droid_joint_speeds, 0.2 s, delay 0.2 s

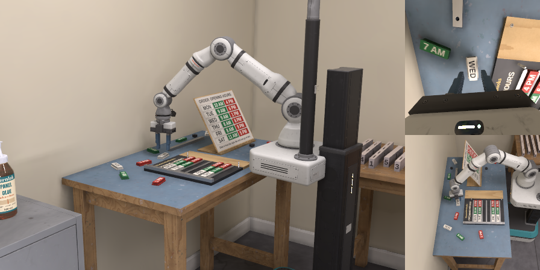R joints -22 48 88 0 44 -85, 626 228 50, 1 0 -100, -95 -30 -1, 40. Torso joints 545. Base. Camera -1015 1860 669, 63 -74 -24, -76 -65 0

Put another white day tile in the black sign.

[0.00, 0.09, -0.01, 0.00, -0.08, 0.00, 0.64, 0.000, 0.000, 0.000, 0.00]
